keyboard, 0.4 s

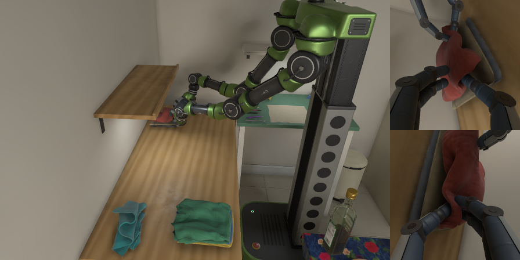R -129 829 1671, -73 58 -35, -53 -82 -24, 2, tips 0 -11 146, 12 7 148, -12 8 148. L -141 821 1553, -39 36 84, 25 93 -28, 18, tips 0 18 146, 12 -17 146, -12 -17 147. Base. Camera 891, 0 51 86, 100 1 0

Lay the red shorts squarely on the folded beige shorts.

R> x2 L> d10 f5 w7
